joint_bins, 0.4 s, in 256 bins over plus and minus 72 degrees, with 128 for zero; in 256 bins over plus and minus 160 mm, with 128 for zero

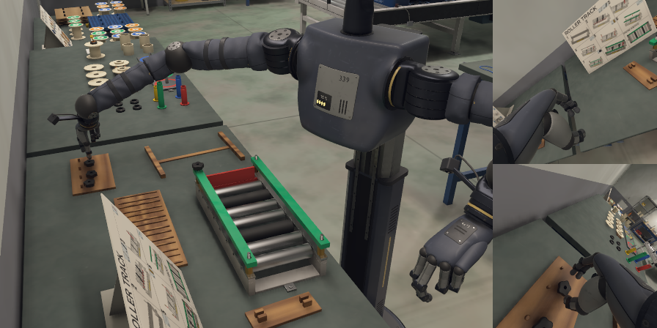R joints 73 65 -99 49 62 -71 102, 468 -731 63, 0 0 -100, -29 -96 0, 41, tips 14 19 124, 24 75 126, 7 75 125, -10 40 66, -21 39 59. L joints 93 104 -91 117 91 -55 -2, 416 460 232, 0 0 -100, -97 25 0, 33, tips 15 -23 124, 23 -70 125, 6 -71 125, -10 -41 66, -21 -40 60. Torso joints 770. Base. Camera 1078 721 830, -59 -65 -49, -73 68 -2

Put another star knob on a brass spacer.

125 125 128 123 129 129 129 110 128 128 128 128 128 128 128 128 128 128 128 128 128 128 128 128 128 128 128 128 128 128 87 128 128 128 128 128 128 128 128 128 128 128 128 128 128 128 128 128 128 128
